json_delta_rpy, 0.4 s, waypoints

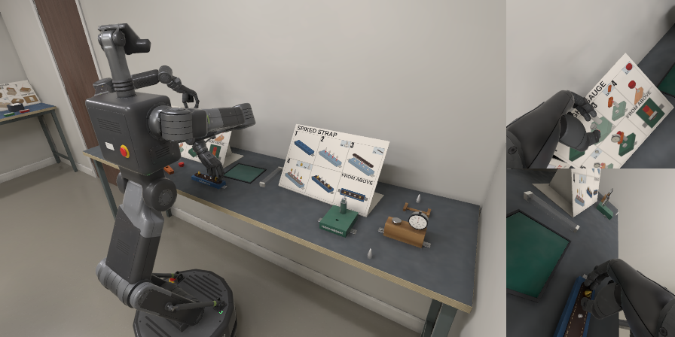R 301 -60 42, 1 -1 -100, -8 -100 0, 22, tips 15 29 124, 24 65 125, 6 66 126, -10 41 66, -22 40 59. L 482 248 302, 0 0 -100, -97 26 0, 25, tips 15 -27 124, 24 -67 126, 6 -66 125, -10 -40 66, -21 -39 60. Base. Camera -546 -960 699, 70 55 -45, 59 -80 -7

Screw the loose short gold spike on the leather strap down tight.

{"right": {"position": {"x": -0.2, "y": 0.1, "z": 0.0}, "rotation": {"roll": 0.0, "pitch": 0.0, "yaw": -0.2}, "grip": 0.11, "thumb": {"thumb_x": 0.1, "thumb_y": 5.9, "thumb_z": 0.0}, "index": {"index_x": 0.0, "index_y": -4.0, "index_z": 0.0}, "middle": {"middle_x": 0.0, "middle_y": -7.0, "middle_z": 0.1}, "ring": {"ring_x": 0.0, "ring_y": 0.0, "ring_z": 0.2}, "little": {"little_x": 0.3, "little_y": -0.1, "little_z": -0.6}}, "left": {"position": {"x": -0.1, "y": 0.3, "z": 0.0}, "grip": 0.25, "thumb": {"thumb_x": -0.2, "thumb_y": 0.0, "thumb_z": -0.1}, "index": {"index_x": 0.0, "index_y": -0.1, "index_z": 0.0}, "middle": {"middle_x": 0.0, "middle_y": -0.1, "middle_z": 0.0}, "ring": {"ring_x": 0.0, "ring_y": 0.0, "ring_z": 0.1}, "little": {"little_x": 0.2, "little_y": 0.0, "little_z": 0.1}}}
